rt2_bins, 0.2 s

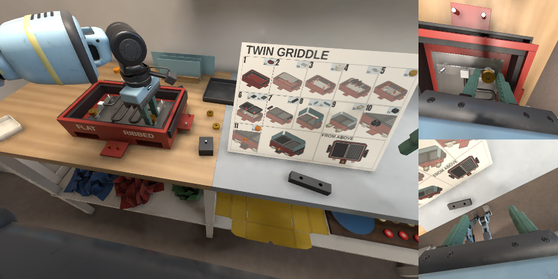R 426 -345 195, 0 0 -100, -25 -97 0, 80. L 550 257 78, 0 0 -100, -100 9 0, 33. Base. Head 10 50. Camera 198 13 433, 63 11 -77, 17 -98 0

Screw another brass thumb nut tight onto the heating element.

0 128 128 128 128 128 128 69 128 128 128 128 128 180 178 128 128 128 128 128
